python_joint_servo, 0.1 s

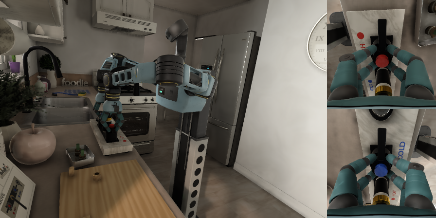R joints 114 44 -118 115 -80 74 69, 423 -156 103, 1 0 -100, -100 5 -1, 17, tips 20 -17 130, 19 16 130, -19 15 131, -19 -17 130. L joints 105 22 -107 101 -79 76 70, 433 34 103, 0 0 -100, 99 -10 0, 18, tips 20 17 130, 19 -16 130, -19 -15 130, -19 17 131. Torso joints 754. Base. Camera 677 818 412, -54 -81 -24, -84 53 9
right.servo_j([1.982, 0.775, -2.053, 2.014, -1.389, 1.284, 1.196])
right.gripper.move(0.017)
right.move_thumb(0.020, -0.017, 0.130)
right.move_index(0.019, 0.016, 0.130)
right.move_middle(-0.019, 0.015, 0.131)
right.move_ring(-0.019, -0.017, 0.130)
left.servo_j([1.832, 0.389, -1.875, 1.765, -1.372, 1.324, 1.213])
left.gripper.move(0.018)
left.move_thumb(0.020, 0.017, 0.130)
left.move_index(0.019, -0.016, 0.130)
left.move_middle(-0.019, -0.015, 0.130)
left.move_ring(-0.019, 0.017, 0.131)
torso.move(0.754)
base.move(0.000, 0.000, 0.000)

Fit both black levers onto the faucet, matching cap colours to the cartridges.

right.servo_j([1.981, 0.776, -2.054, 2.014, -1.389, 1.283, 1.195])
right.gripper.move(0.032)
right.move_thumb(0.019, -0.028, 0.130)
right.move_index(0.019, 0.028, 0.130)
right.move_middle(-0.019, 0.028, 0.130)
right.move_ring(-0.019, -0.028, 0.130)
left.servo_j([1.831, 0.390, -1.876, 1.765, -1.373, 1.323, 1.213])
left.gripper.move(0.033)
left.move_thumb(0.019, 0.028, 0.130)
left.move_index(0.019, -0.028, 0.130)
left.move_middle(-0.019, -0.027, 0.130)
left.move_ring(-0.019, 0.028, 0.131)
